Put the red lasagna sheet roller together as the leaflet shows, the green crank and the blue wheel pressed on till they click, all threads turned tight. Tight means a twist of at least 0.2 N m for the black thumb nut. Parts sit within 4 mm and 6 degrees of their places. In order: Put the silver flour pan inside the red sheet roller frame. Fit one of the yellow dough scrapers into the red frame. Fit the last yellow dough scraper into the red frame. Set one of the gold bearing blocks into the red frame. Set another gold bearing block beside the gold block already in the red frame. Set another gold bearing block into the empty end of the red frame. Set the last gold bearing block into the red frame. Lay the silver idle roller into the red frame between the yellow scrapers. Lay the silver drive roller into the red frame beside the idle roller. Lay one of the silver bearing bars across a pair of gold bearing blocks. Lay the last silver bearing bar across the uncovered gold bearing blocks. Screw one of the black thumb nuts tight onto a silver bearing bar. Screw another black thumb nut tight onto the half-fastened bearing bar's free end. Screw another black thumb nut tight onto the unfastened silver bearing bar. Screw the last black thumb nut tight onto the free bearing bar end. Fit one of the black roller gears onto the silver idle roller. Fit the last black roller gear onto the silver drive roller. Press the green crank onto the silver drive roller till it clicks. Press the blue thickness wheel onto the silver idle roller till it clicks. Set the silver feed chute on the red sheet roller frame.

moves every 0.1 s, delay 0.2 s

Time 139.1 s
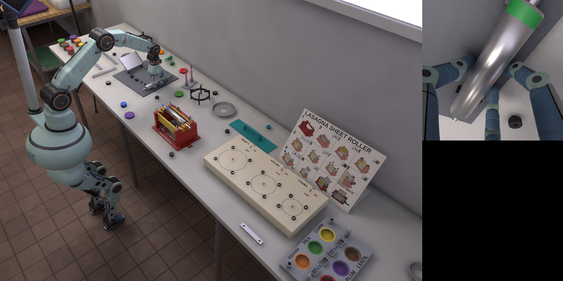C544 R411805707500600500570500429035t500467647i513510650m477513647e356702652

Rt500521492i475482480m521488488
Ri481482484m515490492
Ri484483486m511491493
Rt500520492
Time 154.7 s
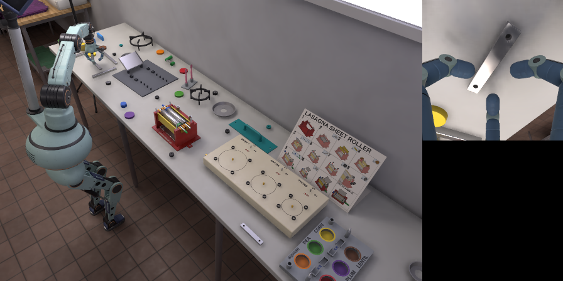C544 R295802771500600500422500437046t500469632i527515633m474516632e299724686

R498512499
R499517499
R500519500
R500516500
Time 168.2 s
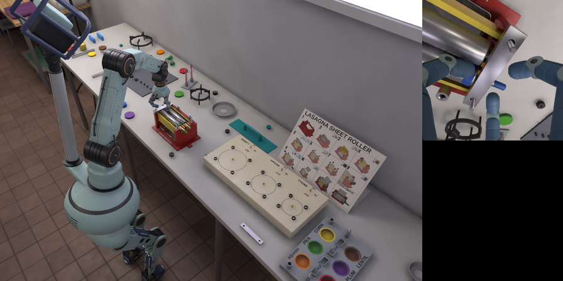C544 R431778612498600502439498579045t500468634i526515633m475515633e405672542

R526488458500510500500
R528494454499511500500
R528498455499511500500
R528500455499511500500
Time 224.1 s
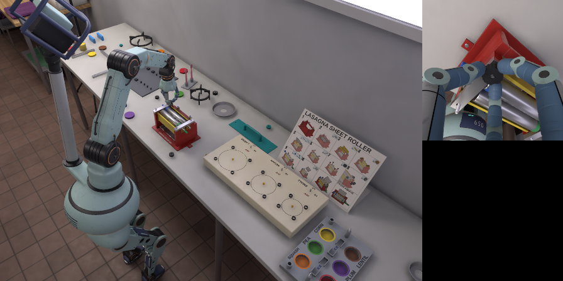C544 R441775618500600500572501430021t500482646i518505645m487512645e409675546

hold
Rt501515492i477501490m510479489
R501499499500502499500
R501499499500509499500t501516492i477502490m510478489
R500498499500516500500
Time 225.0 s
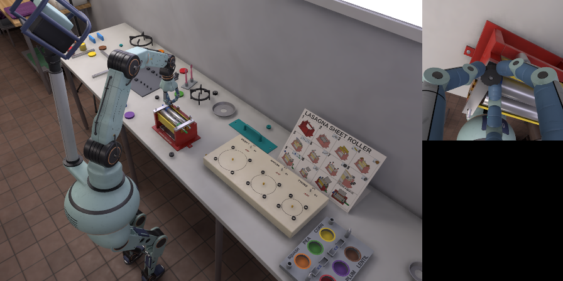C544 R442775618500600501556501417020t500481646i515505645m485512646e409675546

R499498498500502500500
R499498498500509500500
R498499498500516500500
R498499499500512501500t501516492i483500492m511476488
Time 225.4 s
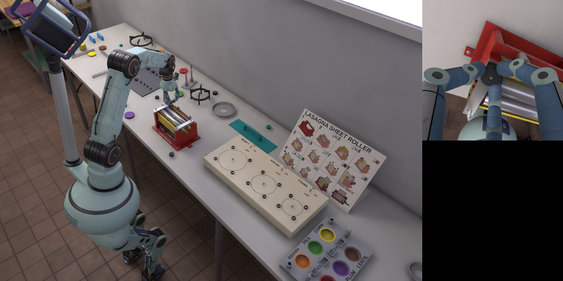C544 R442774618500600501554500416020t500481646i515506645m485512646e409675546

Rt501516492i485496492m510476489
R499499500500502500500t501516492i490492494
Rt501517492i494490496m509477490
hold
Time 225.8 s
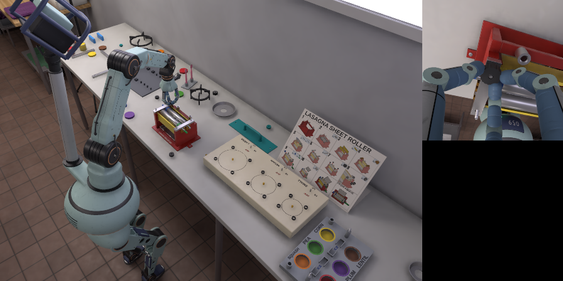C544 R441774617500600501542501409020t500480646i507515643m487511645e409675546

Rt500513494i495493496m509485492
Rt500505498i498498499m502495498
Rt500499500i500501500m499500500
Rt500497500i502502500m496501500
Rt500495500i503502500m495501500
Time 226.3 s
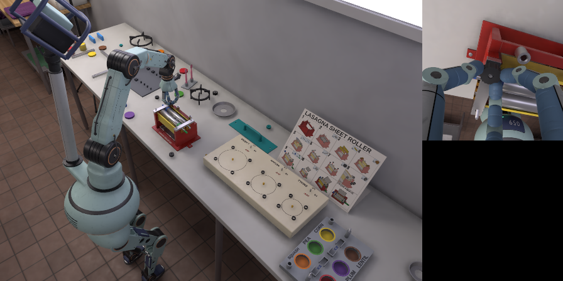C544 R441774617500600501542501409021t500479646i509515644m488513645e409675546

Rt500494500i510501501m492501500
Rt500497500i511499502m492500501
R500500500i509498502m495500501
Ri505498501
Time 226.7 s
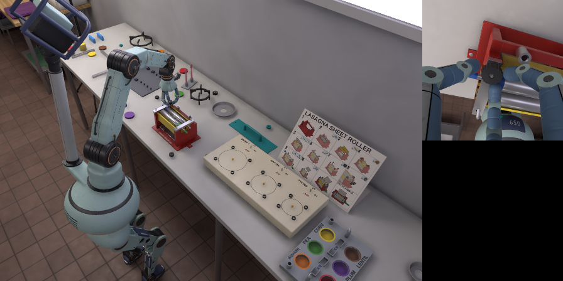C544 R441774618500600501541501409033t500473647i515516645m481514645e408675546

Ri503499500
Ri502499500m499500500
hold
hold
R500486500500497500500t500498500i502501500m498501500
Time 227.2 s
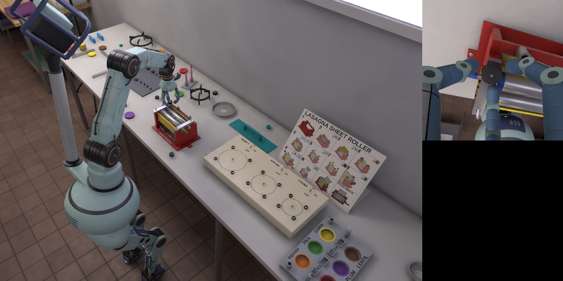C544 R441774618500600501541501409038t500473646i523514646m477514646e409675546

R501475502500493500500
R502479508500483500500
R503490515499472500500
R503497519499467500500
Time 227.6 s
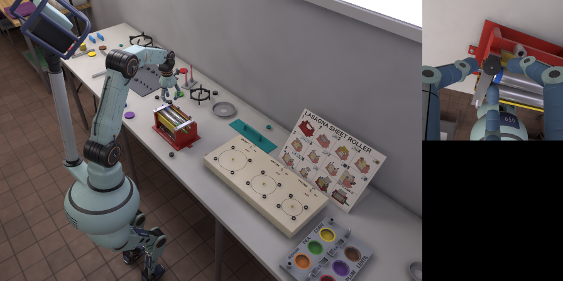C544 R441767618500600501549501413041t500471646i524514646m476515646e408674544

R503500519500466500500
R504501518500466500500
R504502519500466500500
R504502520500466500500
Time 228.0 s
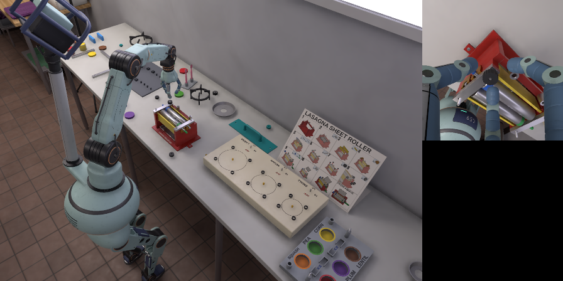C544 R443766626500600500584500446042t500471647i525515646m475515646e409677549

R504503519500467500500
R503503518500467500500
R503503518500466500500
R503504519500466500500
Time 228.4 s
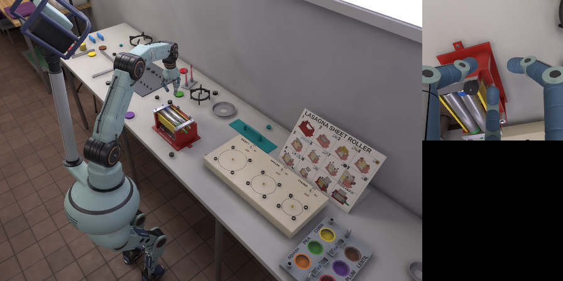C544 R445767634500600500600500495042t500471647i525515646m475515646e411684556

R504504519500466500500
R504504519501466500500
R504504519501466500500
R504504519500466500500
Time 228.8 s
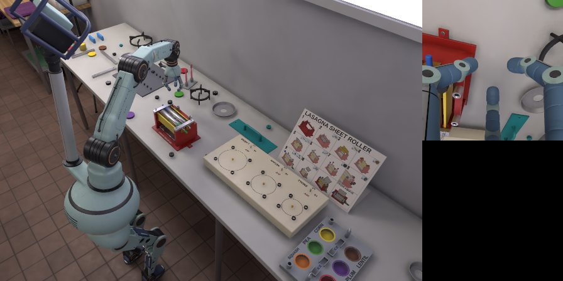C544 R446768642500600500590500545042t500471647i525515646m475515646e413691563

R503505518500467500500
R503505518500467500500
R503504517500469500500
R502502511500481500500
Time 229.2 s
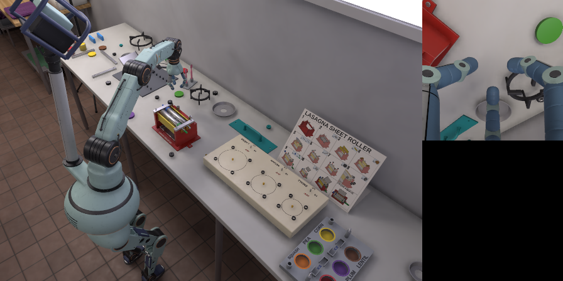C544 R448770651500600500556500583042t500471647i525515646m475515646e415700570

R501501504
hold
hold
hold
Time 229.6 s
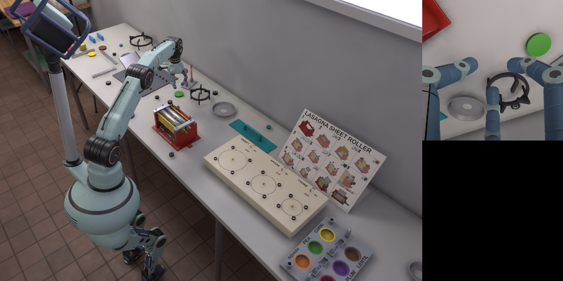C544 R449771654500600500535500594042t500471647i525515646m475515646e416708574

B500502500
B500504500
B501505500
B501507500
B501509500
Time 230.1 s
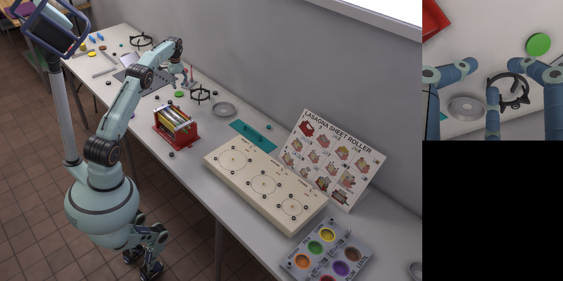C544 R448771655500600500535500594042t500471647i525515646m475515646e415708575

B501510500
B501512500
B501514500
B501516500
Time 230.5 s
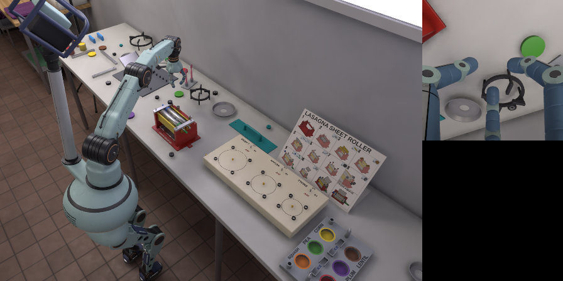C544 R446771658500600500535500594042t500471647i525515646m475515646e413708578

B501517500
B502518500
B502520500
B502522500
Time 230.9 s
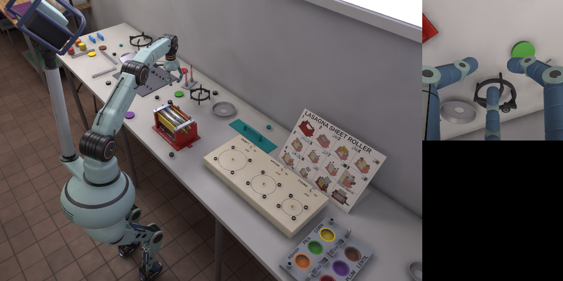C544 R441771663500600500535500594042t500471647i525515646m475515646e408708583

B502524500
B502525500
B503526500
B503527499
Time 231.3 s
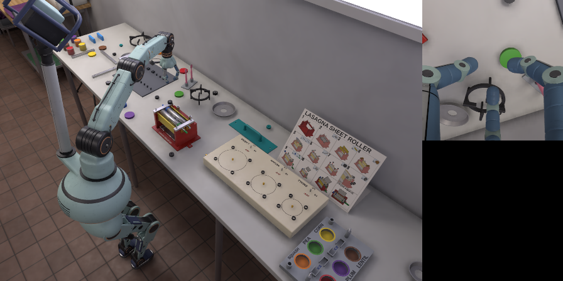C544 R435771670500600500535500594042t500471647i525515646m475515646e402708590

B503528499
B502529500
B502531500
B503532500
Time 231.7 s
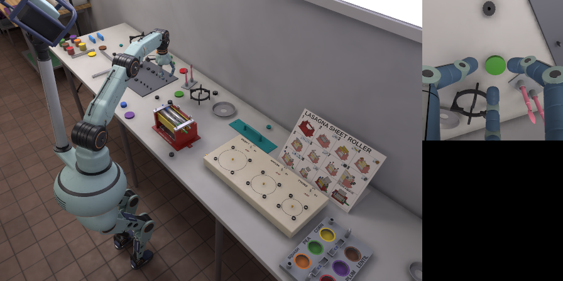C544 R428771679500600500536500593042t500471647i525515646m475515646e395708599

B503534500
B503534500
B503535500
B504536500
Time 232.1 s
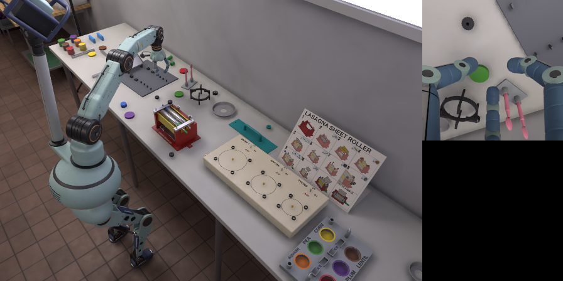C544 R419771690500600500535500593042t500471647i525515646m475515646e386708610

B504537500
B504538500
B503538500
B503538499
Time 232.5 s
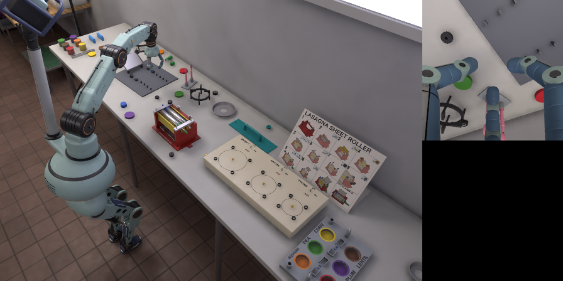C544 R409771702500600500536500593042t500471647i525515646m475515646e376708622

B503539499
B504540500
B504540500
B504540500
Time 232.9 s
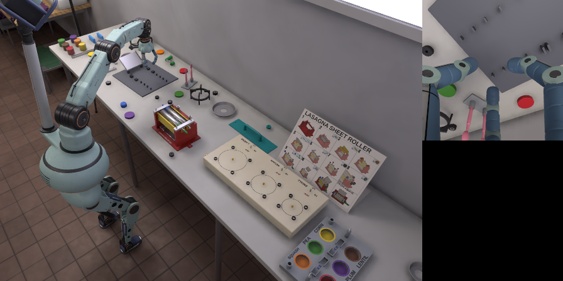C544 R398771715500600500536500593042t500471647i525515646m475515646e365708635

B504540500
B504541500
B503541500
B503540500
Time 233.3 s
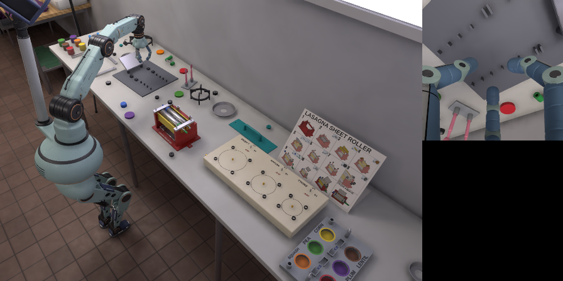C544 R387771729500600500536500593042t500471647i525515646m475515646e354708649

B504540500
B504541500
B504540499
B504539499
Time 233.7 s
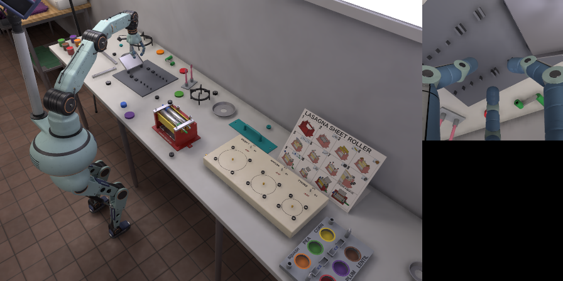C544 R376771743500600500536500593042t500471647i525515646m475515646e342708663

B503539500
B503539500
B503538500
B504538500
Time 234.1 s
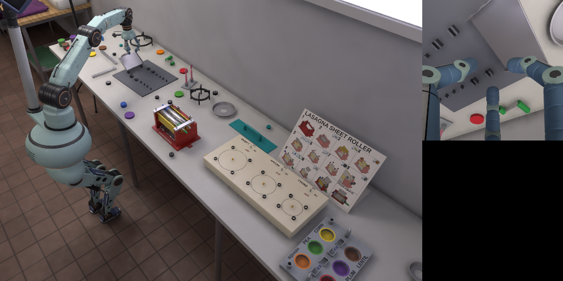C544 R365771757500600500536500593042t500471647i525515646m475515646e331708677

B504537500
B503536500
B503535500
B503534500
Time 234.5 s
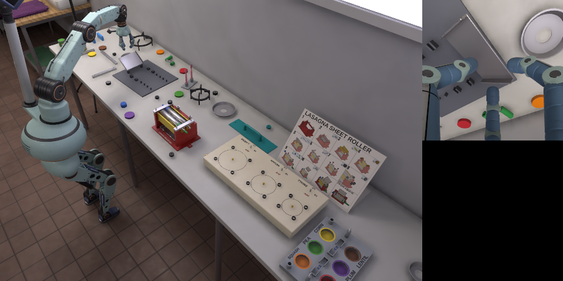C544 R354771770500600500536500593042t500471647i525515646m475515646e320708690

B503533500
B503532500
B503531499
B503530499
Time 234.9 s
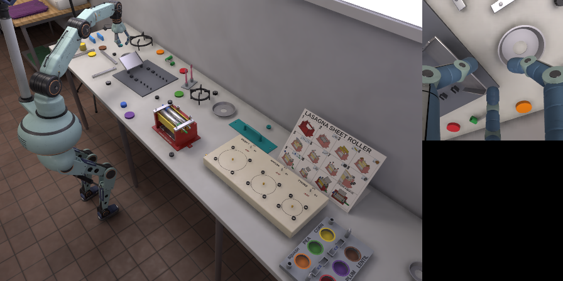C544 R344771781500600500536500593042t500471647i525515646m475515646e311708701

B503528500
B502527500
B502526500
B502525500
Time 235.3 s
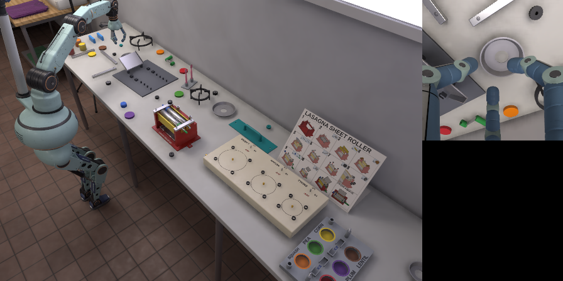C544 R336771791500600500536500593042t500471647i525515646m475515646e302708712

B502523500
B502522500
B502520500
B502518500
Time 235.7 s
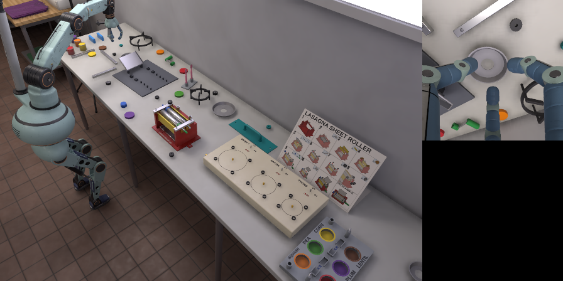C544 R329771800500600500536500593042t500471647i525515646m475515646e295708720

B502517500
B501516500
B501514500
B501512500
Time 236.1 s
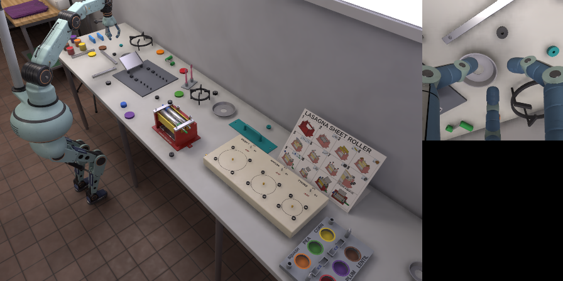C544 R324771806500600500536500593042t500471647i525515646m475515646e290708726

B501510500
B501509500
B501507500
B500505500
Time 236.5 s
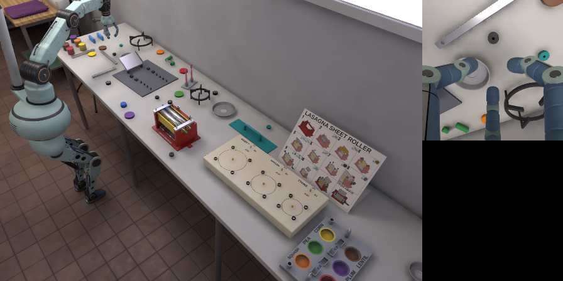C544 R320771811500600500536500593042t500471647i525515646m475515646e287708731

B500503500
hold
hold
R503511499
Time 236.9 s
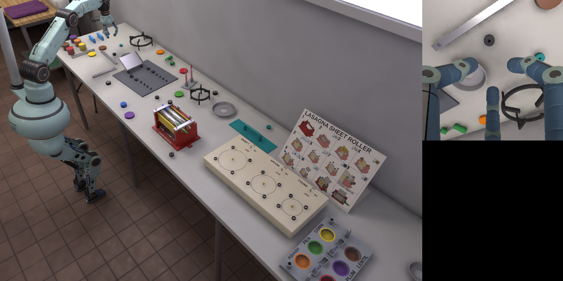C544 R319771812500600500536500593042t500471647i525515646m475515646e285708733

R505523498
R507532498
R508536498
R507537498
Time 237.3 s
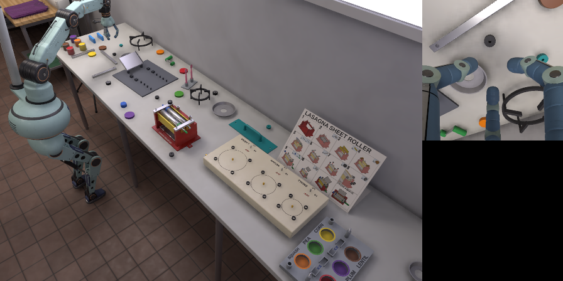C544 R320776812500600500536500593042t500471647i525515646m475515646e286709733

R506534498
R503529498
R501522499
R501511500
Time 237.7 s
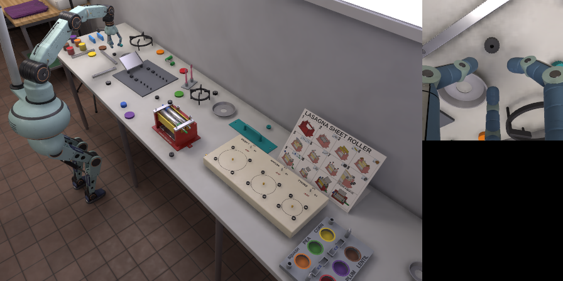C544 R323791811499600500536500593042t500471647i525515646m475515646e288713734

hold
R500500500
hold
R498501500
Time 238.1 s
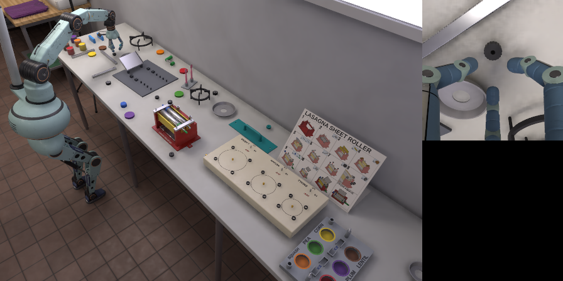C544 R323797811500600500536500593042t500471647i525515646m475515646e289715734

R492508499
R487515498500500499500
R490517498
R496515499
R500512500
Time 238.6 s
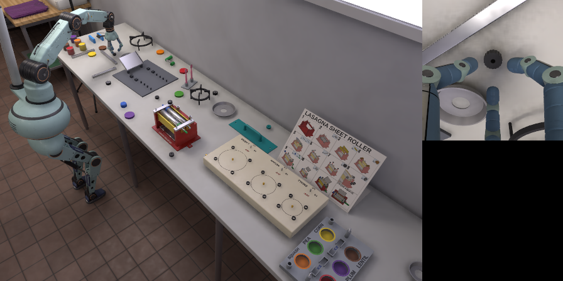C544 R320801811500600500536500593042t500471647i525515646m475515646e287713734

R501509500
R500505500
hold
hold
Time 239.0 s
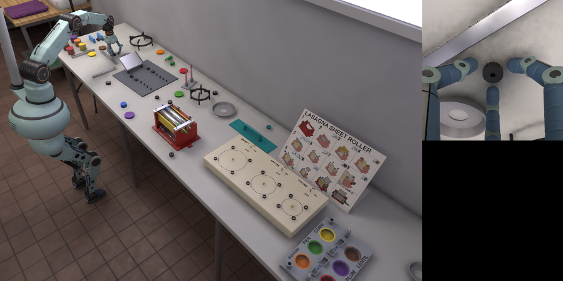C544 R320806810500600500536500593042t500471647i525515646m475515646e287715735

hold
Rt500505500i497498500m504498500
hold
Rt500505500m504497500
Rt500505500i497498500m504497500
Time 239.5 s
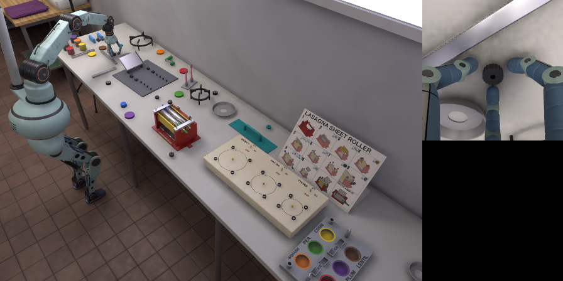C544 R319807810501600500536500593040t500472647i524514646m476514646e287715735

Rt500505500i497498500m504497500
Rt500505500i497498500m504498500
Rt500505500i497498500m504498500
Rt500505500i497498500m504498500
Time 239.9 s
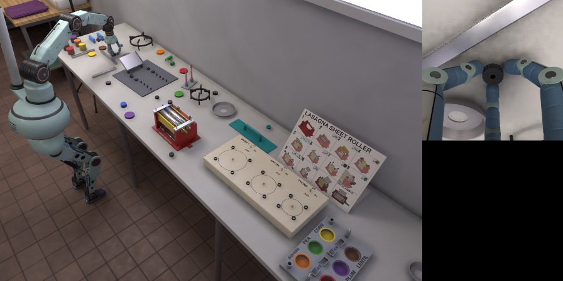C544 R319807810501600500536500593028t500479647i520512646m481511646e287715735

Rt500501500i500499500m501499500
Rt500503498i496497498m505496497
Rt500506496i492495496m509494495
Rm508495496
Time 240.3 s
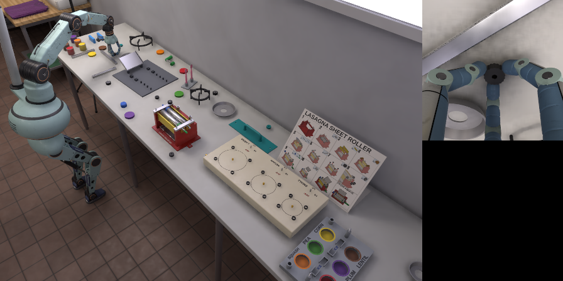C544 R319807810501600500536500593024t500482647i519511647m483511647e287715735

Ri492497497
Rt500506498
hold
hold
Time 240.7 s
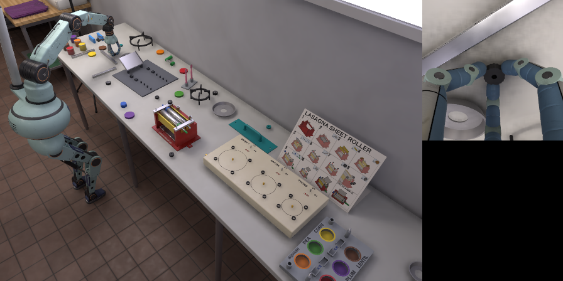C544 R319807810501600500536500593022t500483646i518510646m484510646e287715735

R501484500
R501466499500498500500
R502455493500491500500
R504452485500484500500
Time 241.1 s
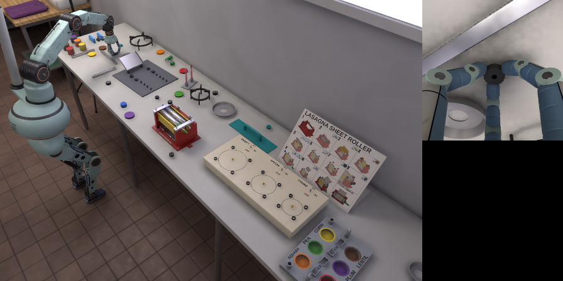C544 R320804811501600500536500593022t500483646i518510646m484510646e287714735

R509456474500482500500
R512464465499482501500
R514472457499482501500
R515480453499482500500
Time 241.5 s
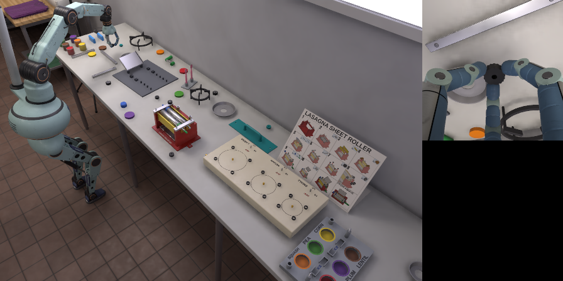C544 R322785804501600501517499599022t500483646i518510646m484510646e286700727

R516486451499481500500
R517490450499481500500
R517492449499482500500
R517492449499482500500
